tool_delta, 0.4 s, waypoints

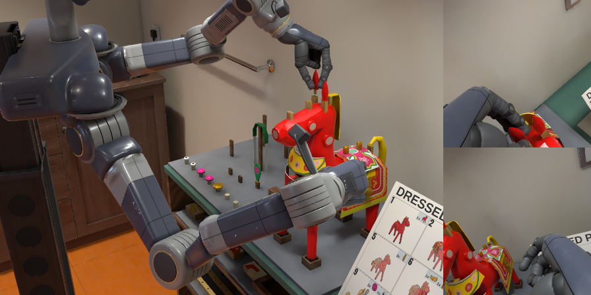R 185 494 878, -15 51 85, 96 -13 25, 20, tips 17 23 106, 17 72 107, 6 44 74, -10 40 66, -21 39 60. L 194 391 1117, 11 97 -21, -97 6 -24, 3, tips 15 -37 124, 24 -54 126, 6 -55 126, -10 -42 56, -22 -42 51. Base. Camera 832, -2 44 90, 100 4 0

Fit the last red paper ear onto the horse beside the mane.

R500500500500500500501t500500500i500501500m500500500r500500500l500500500 L498501507500499500497t501492498i499504499m500504498r500500500l501500501 B500500500
